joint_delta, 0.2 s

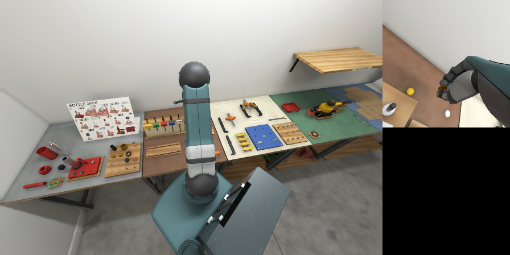R joints 40 40 102 1 0, 537 -378 180, 0 0 -100, 77 -64 0, 11, tips 15 34 125, 21 60 126, 4 60 125. Torso joints 721. Base. Head -46 52. Camera -7 119 866, 43 -44 -79, -72 -70 0

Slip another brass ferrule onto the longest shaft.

R474431563508500489t501507498i500496499m500499499 B500500500 E501500
